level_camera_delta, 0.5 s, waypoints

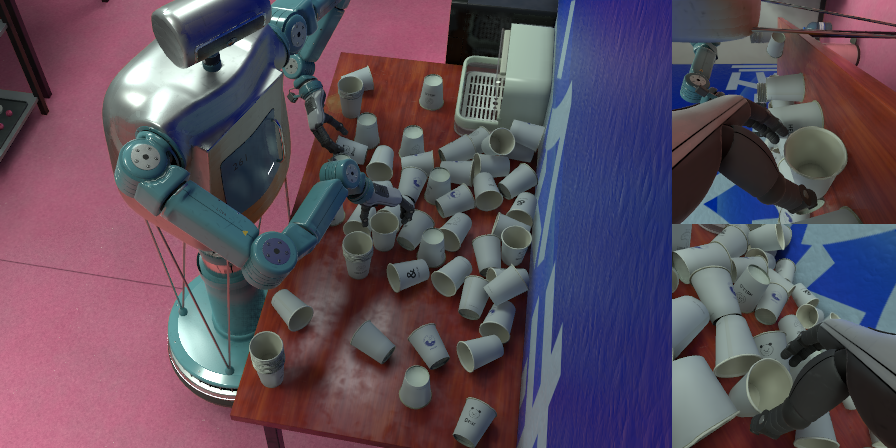R 72 1519 1222, 0 100 0, 98 0 17, 76, tips 15 1 124, 21 93 126, 4 92 125. L -32 1550 1513, 70 67 -27, 19 20 96, 73, tips 15 -2 125, 21 -90 125, 4 -90 126. Base. Camera 1614, -2 78 62, 100 3 0

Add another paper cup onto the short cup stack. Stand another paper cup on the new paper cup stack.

R500518500500500500495t500502500i500497500m500499500 L500525500500500500495t500497500i500502500m500502500 B500500500
